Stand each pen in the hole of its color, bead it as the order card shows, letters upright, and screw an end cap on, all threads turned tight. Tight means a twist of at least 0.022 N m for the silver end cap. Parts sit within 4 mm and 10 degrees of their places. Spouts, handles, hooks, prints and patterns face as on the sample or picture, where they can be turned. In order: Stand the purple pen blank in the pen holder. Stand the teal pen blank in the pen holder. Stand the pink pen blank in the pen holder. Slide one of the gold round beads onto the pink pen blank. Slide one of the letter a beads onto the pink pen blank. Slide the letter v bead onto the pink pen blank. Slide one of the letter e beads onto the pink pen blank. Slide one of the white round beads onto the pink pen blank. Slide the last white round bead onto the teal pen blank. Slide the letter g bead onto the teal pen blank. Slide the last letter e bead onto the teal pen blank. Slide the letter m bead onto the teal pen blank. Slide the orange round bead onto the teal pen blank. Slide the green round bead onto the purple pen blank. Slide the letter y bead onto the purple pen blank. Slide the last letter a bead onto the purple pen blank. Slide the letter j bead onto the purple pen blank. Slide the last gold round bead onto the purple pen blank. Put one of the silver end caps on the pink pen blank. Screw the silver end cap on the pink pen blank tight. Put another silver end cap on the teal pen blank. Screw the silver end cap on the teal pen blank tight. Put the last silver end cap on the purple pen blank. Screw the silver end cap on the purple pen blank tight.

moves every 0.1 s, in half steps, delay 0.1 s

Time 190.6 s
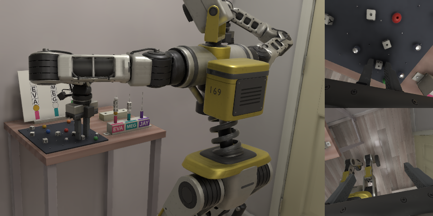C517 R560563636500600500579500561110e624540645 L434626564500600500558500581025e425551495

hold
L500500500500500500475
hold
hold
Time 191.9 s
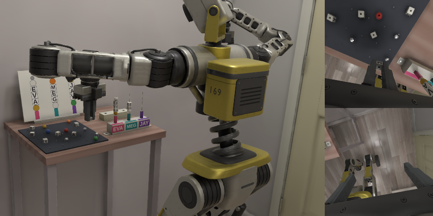C517 R560563636500600500579500561110e624540645 L441608571500600500561500579013e423546501

L555426552500508500500e500456570
L560434554499508498500
L565444559499508498500
L572458565500508500500
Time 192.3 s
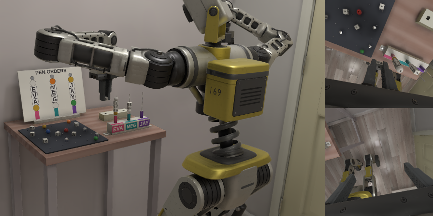C517 R560562636500600500579500561110e624540646 L453592581500600500565500576013e423537516

L572472567500508500500
L563486557502506499500
L548496545502504499500
L530502528502504499500
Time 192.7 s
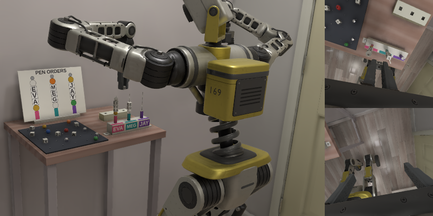C517 R560563636500600500579500561110e624540645 L468586595499600499569501572013e427532536

L516502516e508492518
L506500506
hold
hold
